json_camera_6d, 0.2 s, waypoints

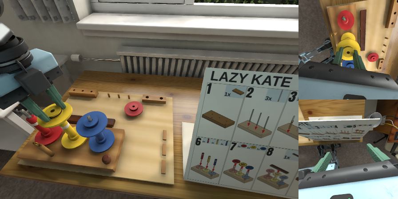R 409 -25 116, 0 69 72, 100 -4 3, 110. L -226 25 295, 0 69 72, 45 -65 62, 31. Base. Head -3 46. Camera 409, 0 -69 -72
{"right": {"position": [0.409, -0.025, 0.116], "rotation": [-0.049, -0.722, 0.690, 0.999, -0.036, 0.034], "gripper": 0.110}, "left": {"position": [-0.226, 0.025, 0.295], "rotation": [-0.895, -0.322, 0.309, 0.446, -0.647, 0.618], "gripper": 0.031}, "base": [0.000, 0.000, 0.000], "head": [-0.049, 0.807]}

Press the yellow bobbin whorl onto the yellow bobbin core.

{"right": {"position": [0.410, -0.025, 0.116], "rotation": [-0.049, -0.722, 0.690, 0.999, -0.036, 0.034], "gripper": 0.110}, "left": {"position": [-0.226, 0.033, 0.304], "rotation": [-0.895, -0.322, 0.309, 0.446, -0.648, 0.618], "gripper": 0.021}, "base": [0.000, 0.000, 0.000], "head": [-0.049, 0.807]}
